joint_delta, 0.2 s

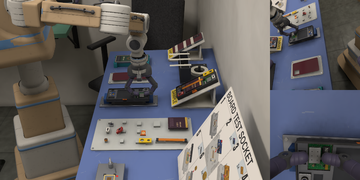R joints 88 40 -111 96 -66 -6 -10, 389 -303 41, 3 0 -100, -91 40 -2, 18, tips 0 -17 130, 0 17 131. L joints 72 39 -46 126 -76 18 144, 297 66 301, -10 -74 -67, -83 43 -35, 126, tips 0 75 146, 0 -74 147. Torso joints 586. Base. Camera -22 -1456 800, 27 81 -51, 93 -35 -6

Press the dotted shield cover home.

R503500501502497502502501t500500500i500501500 B500500500
